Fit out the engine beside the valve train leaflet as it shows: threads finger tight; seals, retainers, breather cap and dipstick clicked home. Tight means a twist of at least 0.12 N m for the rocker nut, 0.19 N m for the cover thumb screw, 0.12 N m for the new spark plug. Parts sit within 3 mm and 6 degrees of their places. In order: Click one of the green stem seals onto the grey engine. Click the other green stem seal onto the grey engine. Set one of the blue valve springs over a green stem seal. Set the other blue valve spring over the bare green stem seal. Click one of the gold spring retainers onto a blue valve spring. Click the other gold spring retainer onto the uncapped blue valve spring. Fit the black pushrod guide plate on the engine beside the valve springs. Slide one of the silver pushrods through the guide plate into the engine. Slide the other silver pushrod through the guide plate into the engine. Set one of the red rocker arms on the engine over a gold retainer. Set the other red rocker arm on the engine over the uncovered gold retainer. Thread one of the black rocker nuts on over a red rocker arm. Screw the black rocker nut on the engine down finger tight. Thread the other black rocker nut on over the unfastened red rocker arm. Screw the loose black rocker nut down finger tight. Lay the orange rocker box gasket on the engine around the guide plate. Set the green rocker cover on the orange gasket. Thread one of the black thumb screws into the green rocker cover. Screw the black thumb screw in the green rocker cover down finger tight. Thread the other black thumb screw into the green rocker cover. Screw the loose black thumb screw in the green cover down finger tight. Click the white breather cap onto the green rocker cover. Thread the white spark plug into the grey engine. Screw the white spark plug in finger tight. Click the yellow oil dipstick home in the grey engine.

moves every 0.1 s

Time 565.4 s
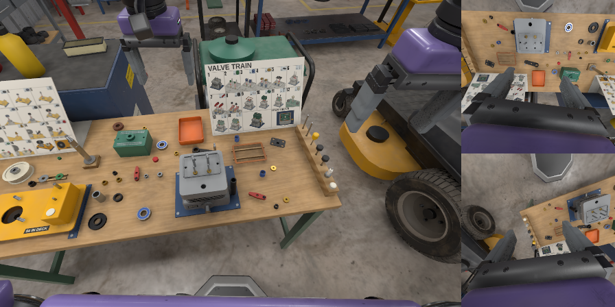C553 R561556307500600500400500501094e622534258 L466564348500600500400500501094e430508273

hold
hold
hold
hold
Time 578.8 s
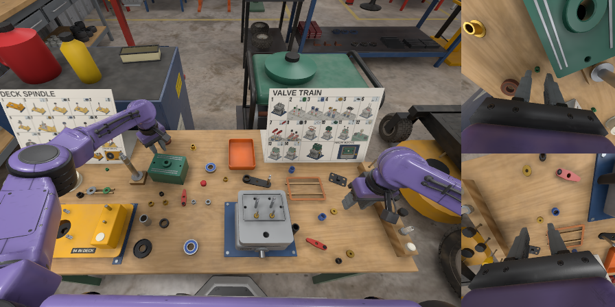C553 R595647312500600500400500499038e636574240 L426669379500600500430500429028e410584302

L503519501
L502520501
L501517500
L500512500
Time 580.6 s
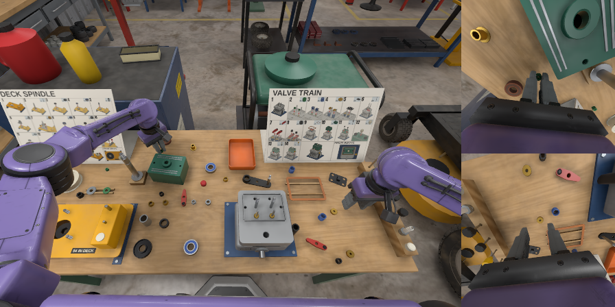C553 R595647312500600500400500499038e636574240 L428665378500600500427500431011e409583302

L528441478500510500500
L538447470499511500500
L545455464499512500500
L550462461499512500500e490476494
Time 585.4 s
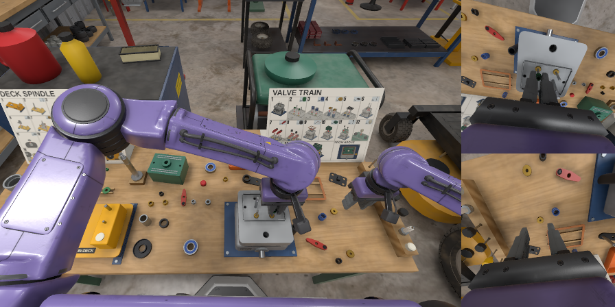C553 R595647312500600500400500499038e635574240 L530630301500600500400500499011e449555307

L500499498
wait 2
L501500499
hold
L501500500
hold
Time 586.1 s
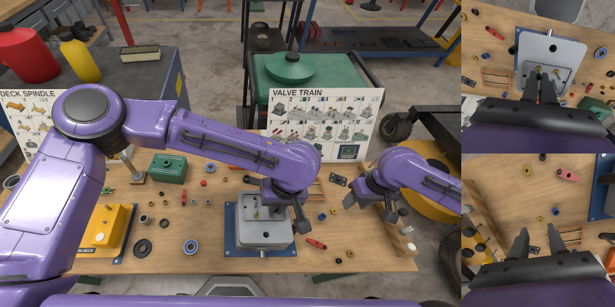C553 R595647312500600500400500499038e636574240 L530630301500600500400500499011e449555307

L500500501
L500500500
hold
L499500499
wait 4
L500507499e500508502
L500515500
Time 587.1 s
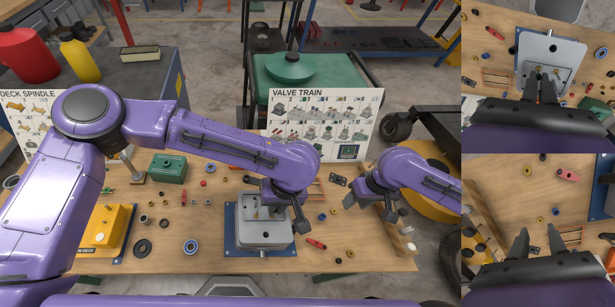C553 R595647312500600500400500499038e635574240 L530630301500600500400500499011e449555307

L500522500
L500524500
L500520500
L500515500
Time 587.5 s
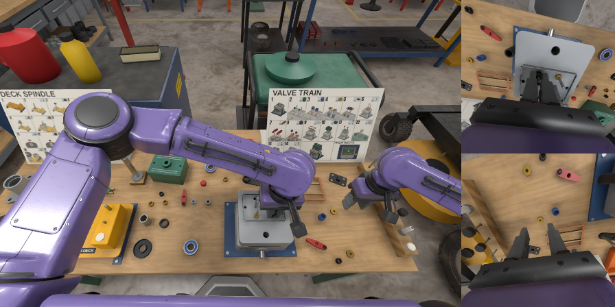C553 R595647312500600500400500499038e635574240 L530637301500600500400500499011e450559308

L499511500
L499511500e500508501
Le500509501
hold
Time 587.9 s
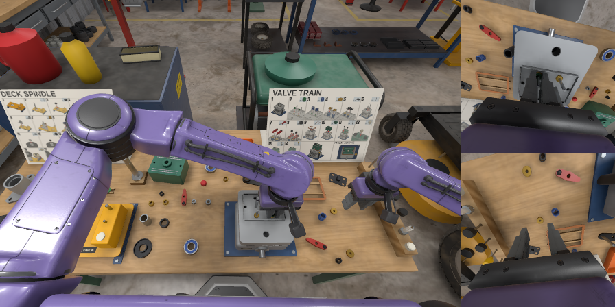C553 R595647312500600500400500499038e636574241 L530638302500600500400500499011e450560309

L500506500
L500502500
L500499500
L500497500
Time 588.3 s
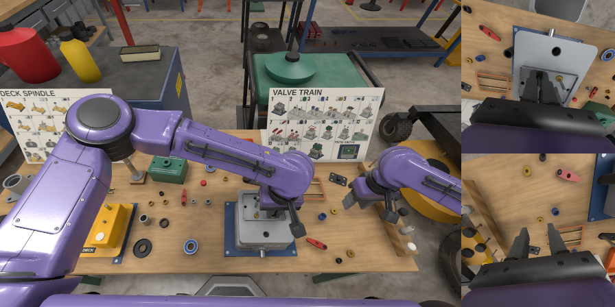C553 R595647312500600500400500499038e636574240 L530638301500600500400500499011e450560308

L500496500
hold
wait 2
L500496500500500499510
hold
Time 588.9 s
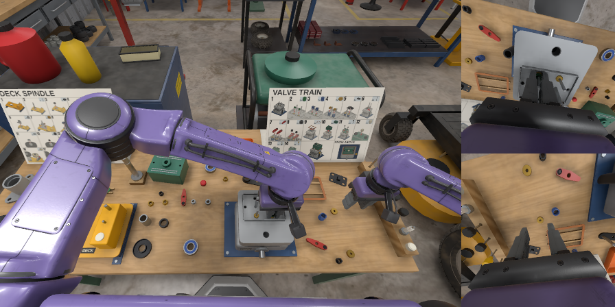C553 R595647312500600500400500499038e635574240 L530637301500600500400500499020e450559308

L499497499500500500500
hold
L499495500
L500485500e497495500
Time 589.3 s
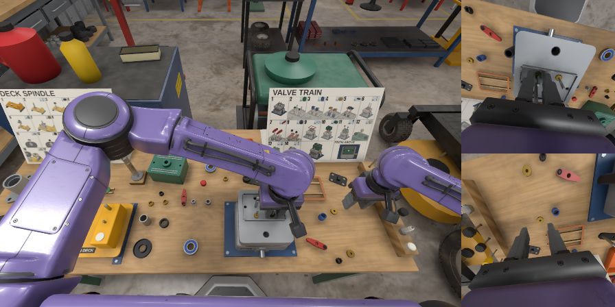C553 R595647312500600500400500499038e636574240 L530636301500600500400500499021e450558308

L500472500
L500461500
L496457499
L490460497e487477495
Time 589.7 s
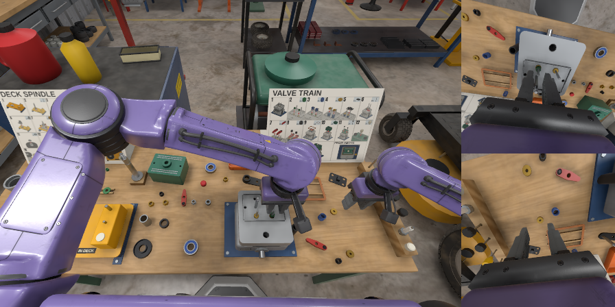C553 R595648312500600500400500499038e636574240 L530627301500600500400500499021e448554307

L477467495500500500507e475481496
L460476493e459486497
L444485494e445490496
L433494495e434495493
